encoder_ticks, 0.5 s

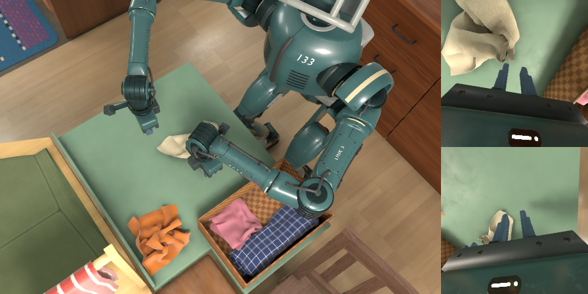R joints 110 26 -114 83 -70 79 62, 518 -128 88, -1 0 -100, -18 -98 0, 24. L joints 87 25 -87 97 88 -92 -109, 452 67 51, -1 0 -100, 0 100 0, 25. Torso joints 248. Base. Camera 734 437 1212, -28 -31 -91, -79 61 4
3295,2343,756,2998,1252,2941,2757,24,3043,2338,1054,3149,3054,1002,813,25,248,0,0,2048

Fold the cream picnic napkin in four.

3295,2343,756,2998,1252,2941,2757,24,3027,2338,1048,3197,3040,1010,860,25,248,0,0,2048
